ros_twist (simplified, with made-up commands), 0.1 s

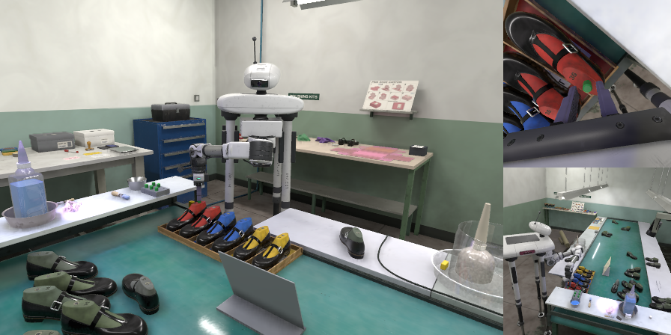R 338 -302 825, 0 0 -100, -100 -8 0, 30. Base. Camera 1774 -180 1326, -97 8 -24, 8 100 2

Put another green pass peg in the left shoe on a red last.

twist: {linear: {x: 0.026, y: -0.082, z: 0.149}, angular: {x: 0.00, y: 0.00, z: 0.00}}
gripper: {position: 0.030}
cmd_vel: {linear: {x: 0.000, y: 0.000}, angular: {z: 0.00}}
